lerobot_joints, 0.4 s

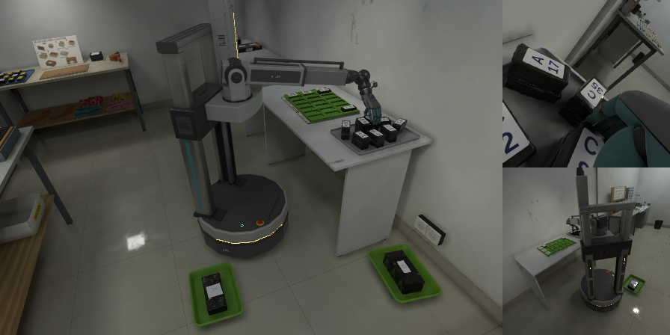R joints -28 81 209 -37 -75 85, 732 250 801, 0 0 -100, 66 -76 0, 87, tips 15 -4 122, 21 98 120, 4 97 123, -13 97 119, -28 94 102. Torso joints 611. Base. Camera 701 -1399 1587, -33 75 -57, 93 35 -8
{"j1.pos": -28.3, "j2.pos": 80.9, "j3.pos": 208.9, "j4.pos": -37.4, "j5.pos": -75.2, "j6.pos": 85.4, "grip.pos": 94, "thumb_x.pos": 15.4, "thumb_y.pos": -4.5, "thumb_z.pos": 122.1, "index_x.pos": 21.3, "index_y.pos": 98.2, "index_z.pos": 120.5, "middle_x.pos": 4.1, "middle_y.pos": 97.5, "middle_z.pos": 123.1, "ring_x.pos": -13.0, "ring_y.pos": 96.7, "ring_z.pos": 119.0, "little_x.pos": -28.5, "little_y.pos": 94.4, "little_z.pos": 102.2, "t1.pos": 610.7, "forward.pos": 0.0, "left.pos": 0.0, "turn_left.pos": 0.0}

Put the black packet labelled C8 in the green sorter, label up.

{"j1.pos": -30.8, "j2.pos": 82.1, "j3.pos": 191.2, "j4.pos": -36.7, "j5.pos": -76.3, "j6.pos": 83.8, "grip.pos": 77, "thumb_x.pos": 15.2, "thumb_y.pos": 9.2, "thumb_z.pos": 123.0, "index_x.pos": 20.9, "index_y.pos": 93.4, "index_z.pos": 121.8, "middle_x.pos": 4.1, "middle_y.pos": 94.6, "middle_z.pos": 123.3, "ring_x.pos": -12.1, "ring_y.pos": 92.9, "ring_z.pos": 120.0, "little_x.pos": -28.4, "little_y.pos": 94.8, "little_z.pos": 101.7, "t1.pos": 610.7, "forward.pos": 0.0, "left.pos": 0.0, "turn_left.pos": 0.0}
